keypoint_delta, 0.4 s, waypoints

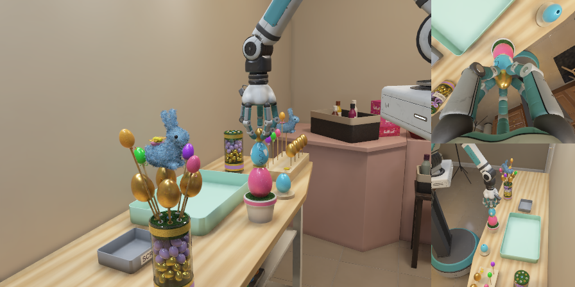R 125 226 1122, 0 100 0, 87 0 -49, 30, tips 0 -22 147, 22 -7 148, 14 19 147, -14 19 148, -22 -7 147. Base. Camera 507, -1 22 98, 100 4 0

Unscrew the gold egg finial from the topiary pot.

R500503500515499490485499509t500515491i477508486m487482487r514480486l521506488
